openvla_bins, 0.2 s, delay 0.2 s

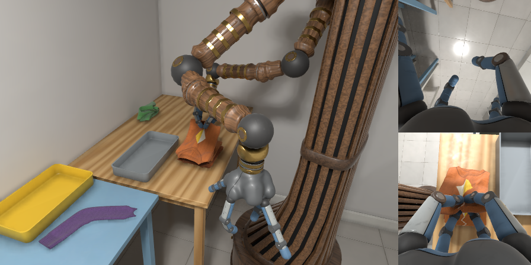R 23 -32 1405, -18 98 -11, -52 0 86, 11, tips 0 -16 176, 15 -3 175, -1 15 176, -13 1 175. L 124 246 793, -2 88 47, 82 -26 52, 54, tips 0 37 179, 146 0 157, 0 -37 178, -142 0 161. Base. Camera 1580, 2 -88 -47

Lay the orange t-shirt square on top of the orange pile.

132 129 135 118 124 128 0 128 128 128 128 128 128 128 128 128 128 128 128 128 128 128 128 128 128 71 128 128 128 128 128 128 128 128 128 128 128 128 128 128 128
